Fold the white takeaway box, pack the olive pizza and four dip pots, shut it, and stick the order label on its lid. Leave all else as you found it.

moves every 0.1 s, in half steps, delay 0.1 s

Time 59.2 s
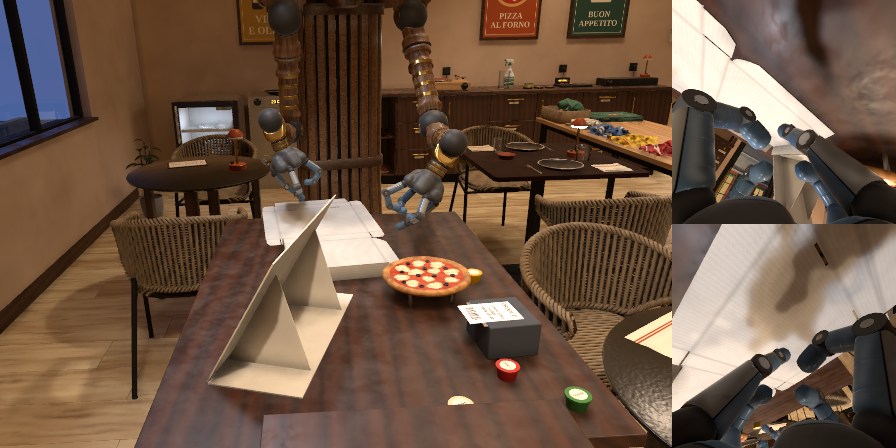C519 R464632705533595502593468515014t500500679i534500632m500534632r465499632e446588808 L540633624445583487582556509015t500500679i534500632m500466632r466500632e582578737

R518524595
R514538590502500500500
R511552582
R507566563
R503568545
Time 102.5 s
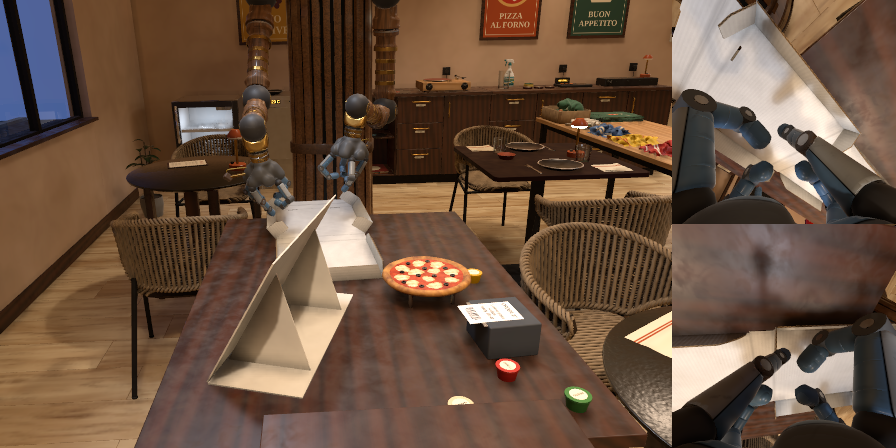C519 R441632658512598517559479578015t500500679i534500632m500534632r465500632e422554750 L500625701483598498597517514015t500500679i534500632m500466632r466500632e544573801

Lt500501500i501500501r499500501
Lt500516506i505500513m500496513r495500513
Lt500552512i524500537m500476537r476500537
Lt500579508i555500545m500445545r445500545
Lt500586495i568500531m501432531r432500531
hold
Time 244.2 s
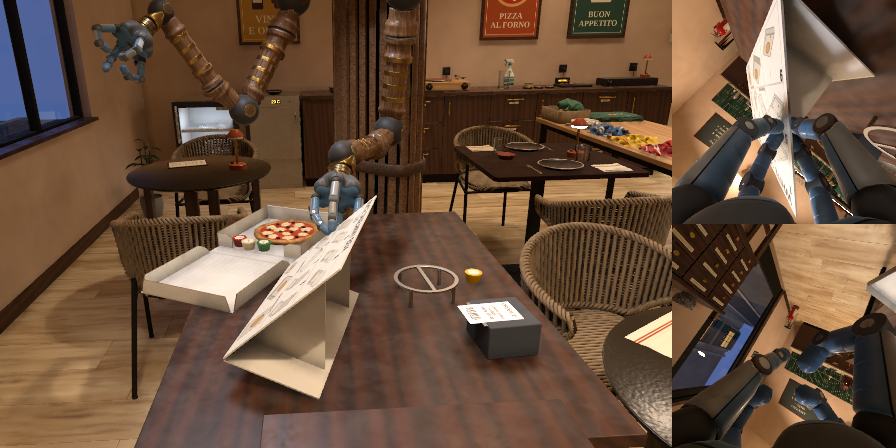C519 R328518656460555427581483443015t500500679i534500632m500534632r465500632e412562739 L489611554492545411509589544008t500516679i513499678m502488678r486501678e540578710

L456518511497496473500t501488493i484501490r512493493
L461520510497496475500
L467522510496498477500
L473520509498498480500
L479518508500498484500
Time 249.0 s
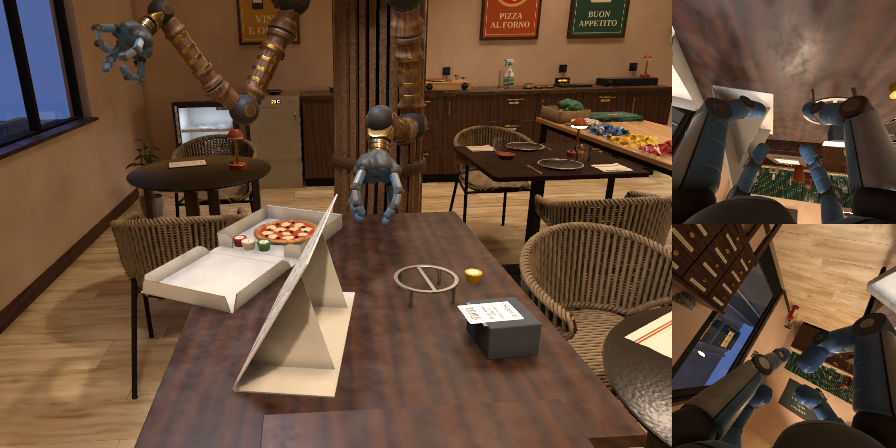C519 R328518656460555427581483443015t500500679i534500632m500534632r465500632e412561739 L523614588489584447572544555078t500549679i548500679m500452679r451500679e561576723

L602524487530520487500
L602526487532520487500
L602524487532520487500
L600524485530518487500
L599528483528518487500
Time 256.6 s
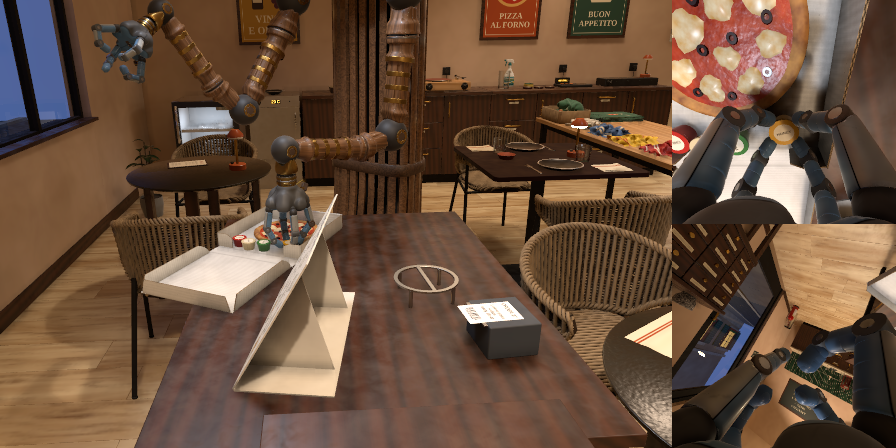C519 R328518656460555427581483443015t500500679i534500632m500534632r465500632e412561739 L457647630500600500594500535040t500530678i529499678m500470678r470500678e540578693

hold
L502502500
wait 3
R505540489501510492500 L502502500t500497499i495500498m500505498r506500498
R511578473502520486500 Lt500499500i499500500m500501500r501500500
R514594467502524484500 Lt500501500i501500500m500499500r499500500
R512594469500526484500 L502500500t500502500i502500500m500498500r498500500
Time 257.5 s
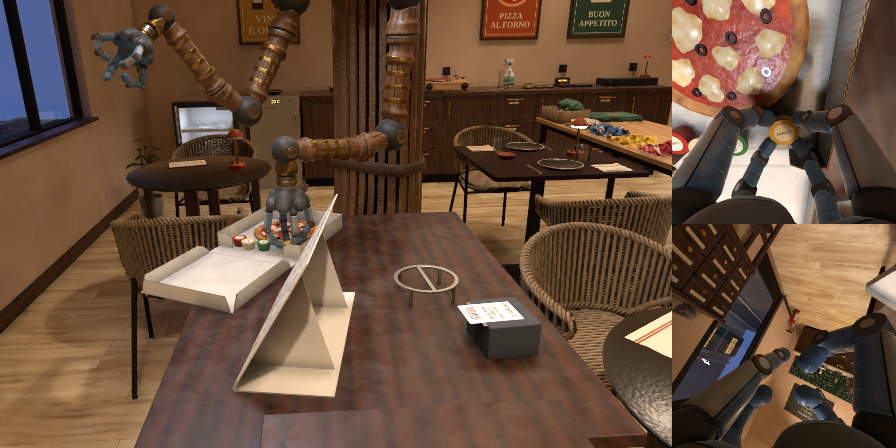C519 R329529652458559431574478436015t500500679i534500632m500534632r465500632e418565741 L457647630500600500594500535041t500530678i530499679m500469679r470500679e540578693

R512594469500526484500 Lt500502499i502500499m500498499r498500499
R512594467502526482500 L502496502t500503500i503500500m500497500r497500500
R512594469502524482500 L502478502t500509500i509500500m500491500r491500500
R512592469502524484500 L500458502t500511501i511500501m500489501r489500501
R512592469502526484500 L500438502r491500500
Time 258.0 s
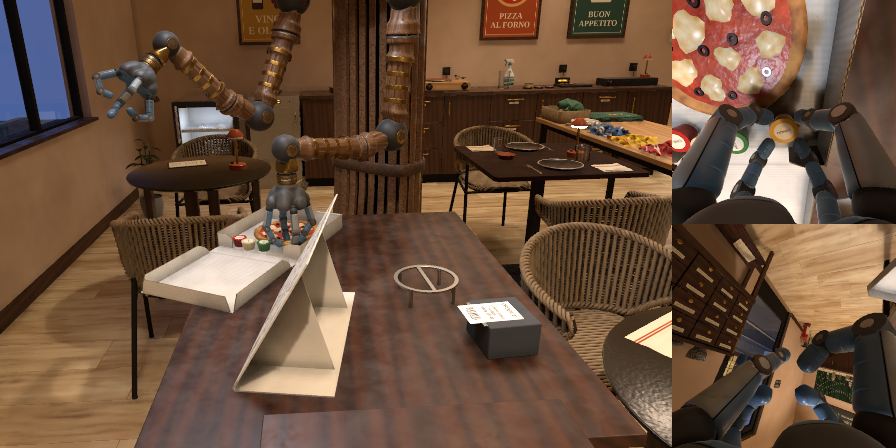C519 R331555643453567442552468421015t500500679i534500632m500534632r465500632e427568742 L457644630500600500594500535055t500538678i537499678m500463678r463500679e540578693

R512592469502526484500 L502426500
R512592469502524484500 L502426500m500498500
R512592469502524484500 L500434500r499500500
R512592469500524482500 L500458500
R512592469500524482500 L500482500
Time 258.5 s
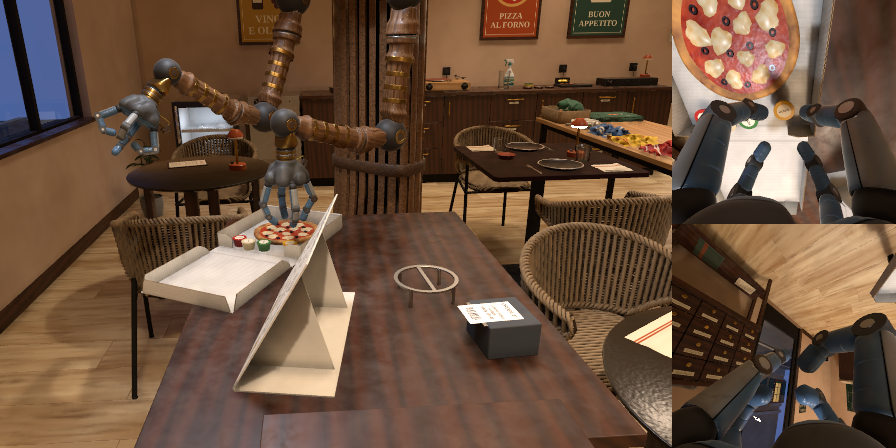C519 R334581635452575455527463411015t500500679i534500632m500534632r465500632e430568739 L457625630499600500594501535068t500544679i543499679m500456679r457500679e538578691

R510592469502524484500 L502496502
R510592467502524484500
R510592469502526484500
R509586473502524484500
R506550483499514490500
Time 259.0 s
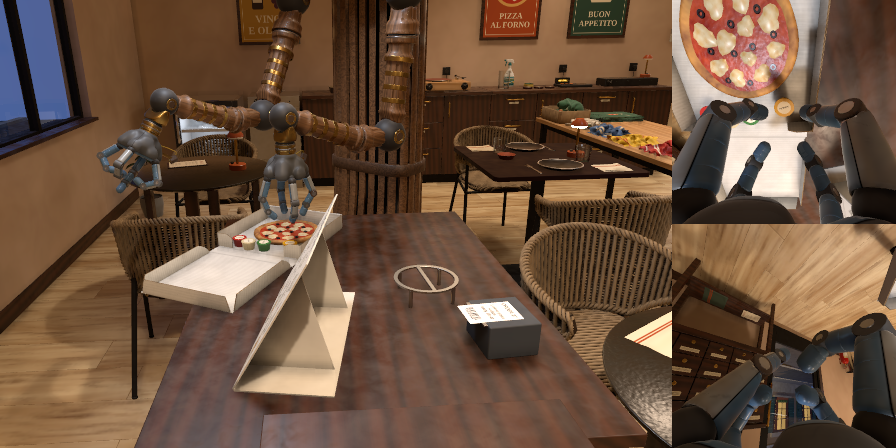C519 R336607626456584467499463407015t500500679i534500632m500534632r465500632e429564731 L457624630500600500594500535068t500544679i543499679m500456679r457500679e538578691

R502516496
hold
hold
R502500500
hold
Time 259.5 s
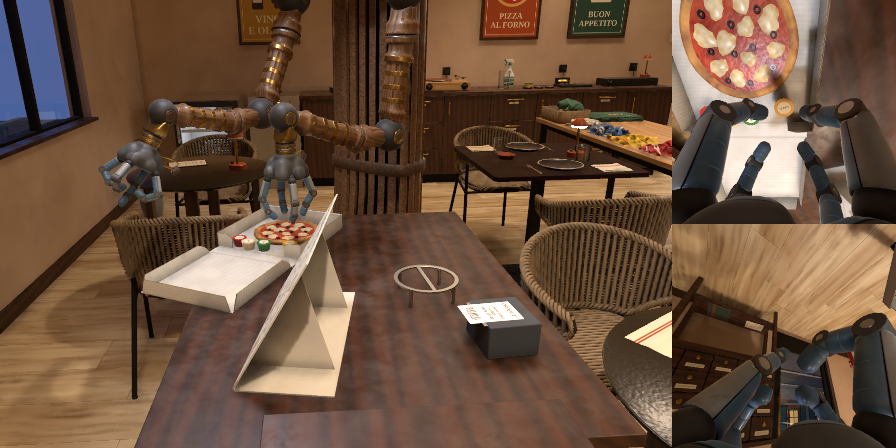C519 R337611625457585468494463407015t500500679i534500632m500534632r465500632e428564730 L457624630500600500594500535068t500544679i543499679m500456679r457500679e538578691

hold
R502498500
hold
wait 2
Rt500495503i501500505m500501505r499500505
Rt500468510i512500525m500512525r489500525
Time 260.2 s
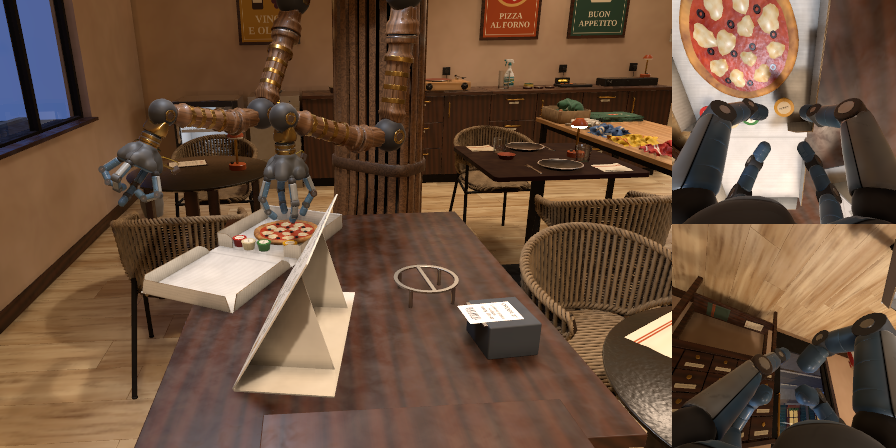C519 R337611625457585468494463407015t500499679i534500632m500534632r465500632e428564730 L457624630500600500594500535068t500544679i543499679m500456679r457500679e538578691

Rt500429510i540500544m500540544r460501544
Rt500415501i560500540m500560540r441501540
Rt500424489i557500521m500557521r443500521
Rr466500504
Rt500480493i519500498m500519498r481500498
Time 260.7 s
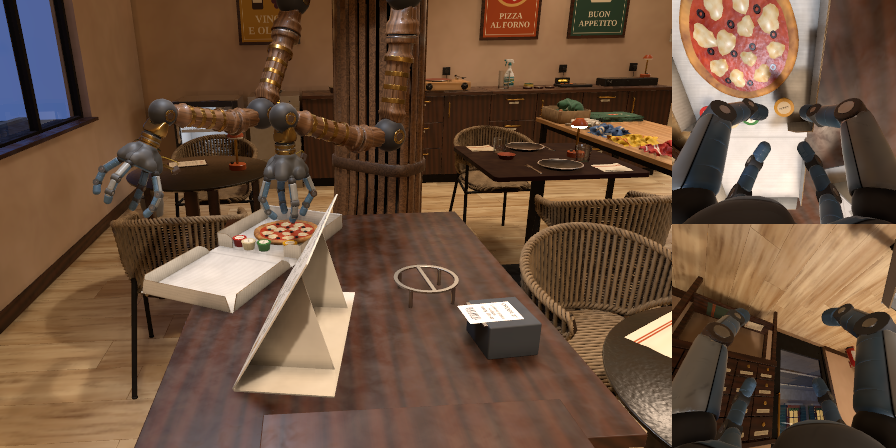C519 R337611625457585468494463407175t500401683i597500680m500597681r403500681e428564730 L457624630500600500594500535068t500544679i543499679m500456679r457500679e538578691

hold
Ri506500499
Ri502500500
Rr499500500
hold
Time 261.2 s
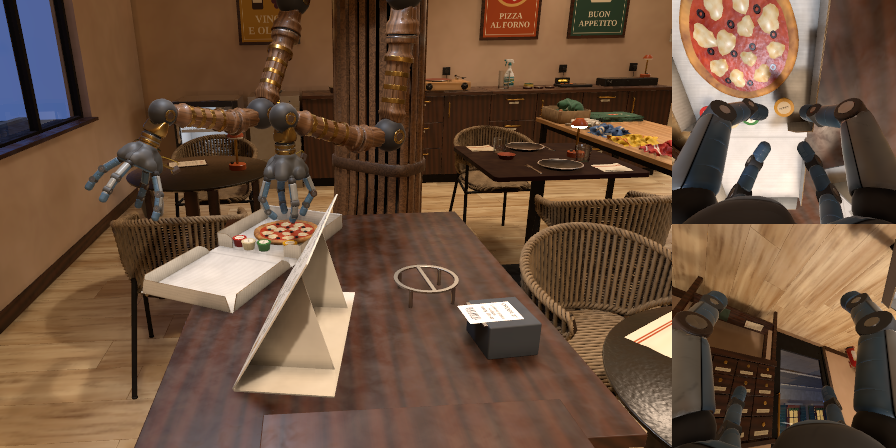C519 R337611625457585468494463407195t500390679i610500679m500609679r391500679e428564730 L457624630500600500594500535068t500544679i543499679m500456679r457500679e538578691

Lt500496501i500500501m500500501r500500501
Lt500480501i497499504m500500505r500499505
Lt500455496i494497508m500507507r507498508
Lt500438483i490496508m499511508r511497509
Lt500448479i491496506m499512506r512497506
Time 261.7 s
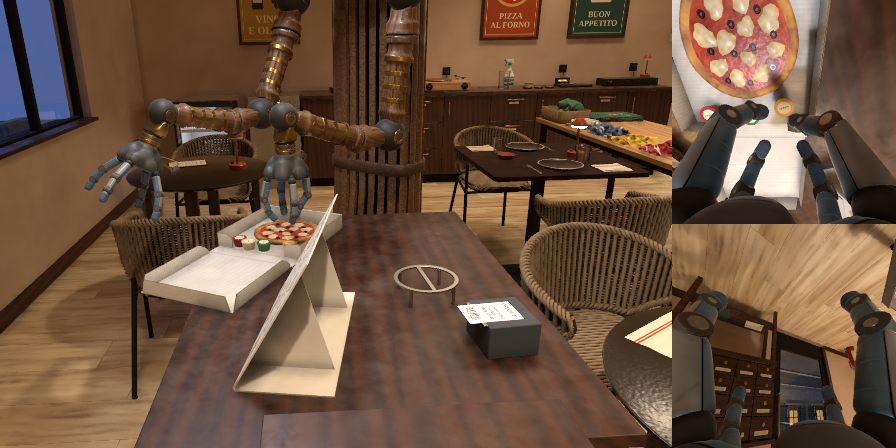C519 R337611625457585468494463407195t500390679i610500679m500609679r390500679e428564730 L457624630500600500594500535022t500501677i540497687m500459687r459498688e538578691

Li492498502r509498502
Lt500488491i496499501
Lt500497497i497500499m500505498r503500499
Lt500502501i490502490m500512490r507501491
Lt500513509i494504470m501509470r505503470
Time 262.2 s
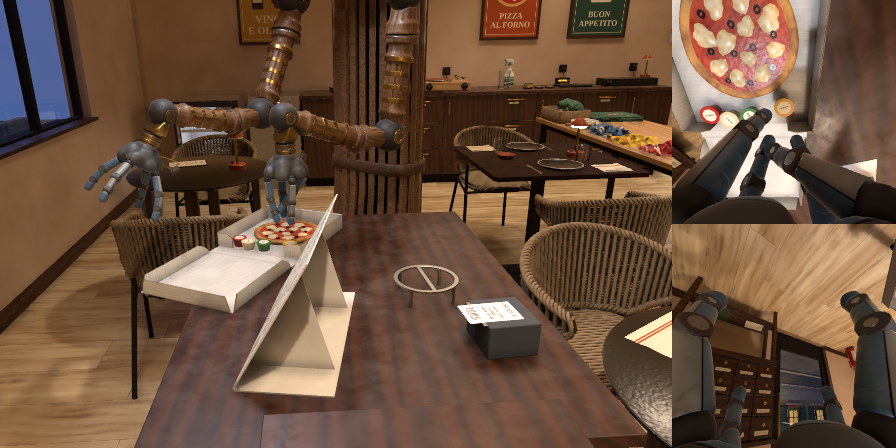C519 R337611625457585468494463407195t500390679i610500679m500609679r390500679e428564730 L457624630500600500594500535000t500474662i529495688m499469688r471497688e538578691

Lt500519513i503505451m501500450r501503451
Lt500524516i511503458m501496454r489502454
Lt500522514m501500463
Lt500512506m500496490r491501490
Li504500496m500497496r496501497
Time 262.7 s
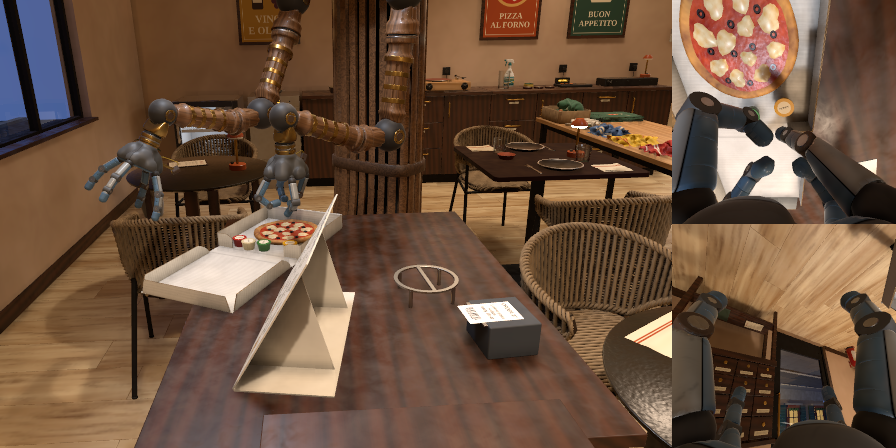C519 R337611625457585468494463407195t500390679i610500679m500609679r390500679e428564730 L457624630500600500594500535012t500498677i532500637m500467635r468500633e538578691

Lt500502502i502500495m500499497
Li501500496 B499497503
B494490514
B488479528
B482467542
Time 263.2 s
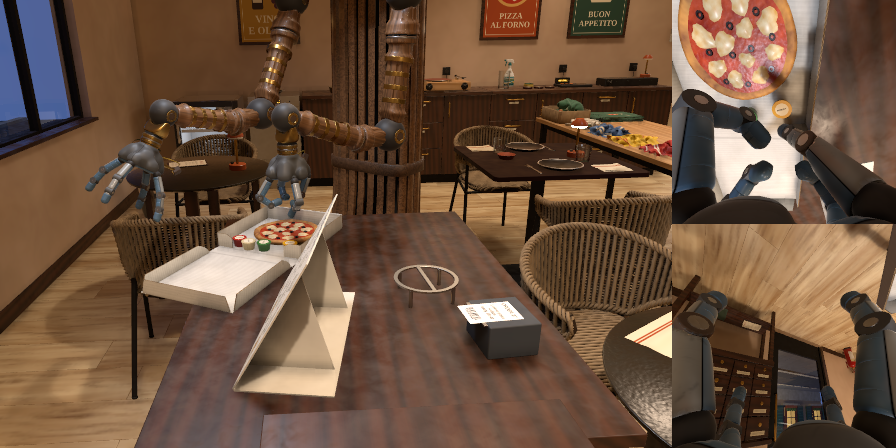C519 R341611621459585467498463407195t500390679i610500679m500609679r390500679e428564731 L461624632500600500592500539015t500500679i534500632m500466632r466500632e539578697

B478457553
B475451562
L498500502 B473447568
B472445571
B473445570
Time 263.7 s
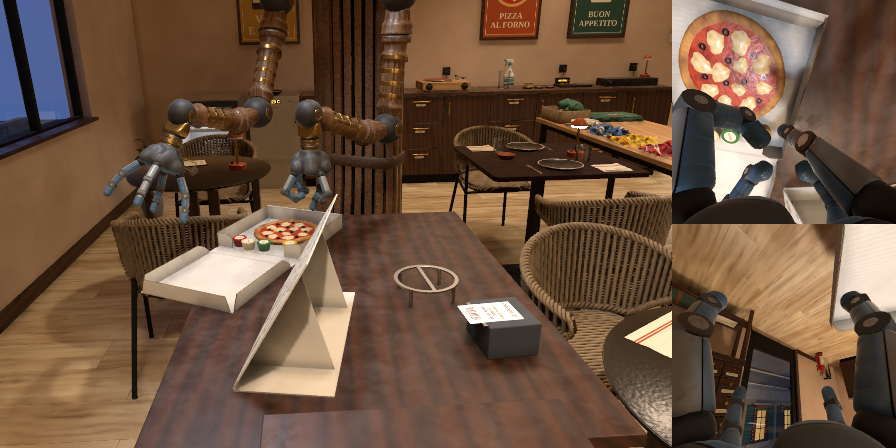C519 R364610611468585458520463409195t500390679i610500679m500609679r390500679e422564738 L478624650500600500580500560015t500500679i534500632m500466632r466500632e539578731

B475448566
B477454559
B481463549
B485473536
B491484522
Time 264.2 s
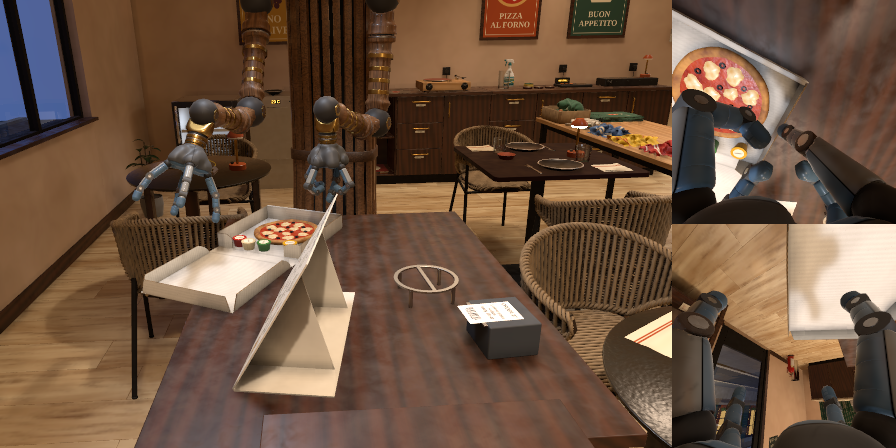C519 R384610606477585452538462415195t500390679i610500679m500609679r390500679e416564742 L488624667500600500567500575015t500500679i534500632m500466632r466500632e532578759

hold
hold
hold
hold
hold
